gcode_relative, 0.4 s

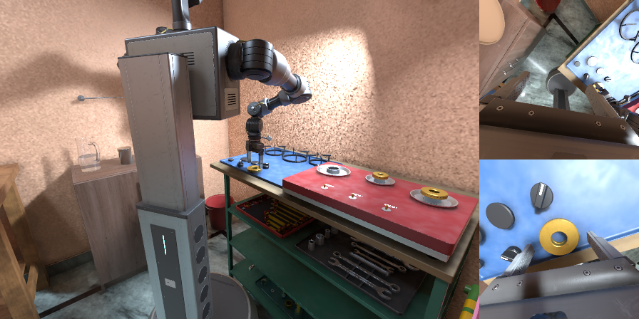R 417 -140 52, 0 0 -100, -63 -78 0, 104. L 584 187 392, 0 0 -100, 0 -100 0, 110. Base. Camera -677 -492 436, 89 36 -30, 37 -93 -2

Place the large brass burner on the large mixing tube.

T1 G91 G1 X0.1 Y-0.2 Z-19.9 A0.0 B0.0 C0.0 S73.6
